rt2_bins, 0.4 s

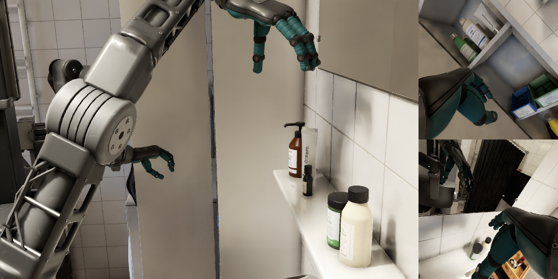R 529 -156 1460, 24 0 -97, 48 -87 12, 96, tips 15 -12 123, 21 106 124, 4 106 125, -13 107 122. L 418 561 1048, 57 14 -81, -82 4 -57, 28, tips 15 -25 125, 21 -68 126, 4 -68 125, -12 -69 122. Base. Camera 207 -848 1523, 25 94 -25, 96 -26 -4

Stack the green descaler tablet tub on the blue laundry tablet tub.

0 128 128 128 128 128 128 0 128 128 128 128 128 128 128 128 128 128 128 128 146 123 97 143 158 80 181 128 128 128 128 128 128 128 128 128 128 128 128 128 128 128
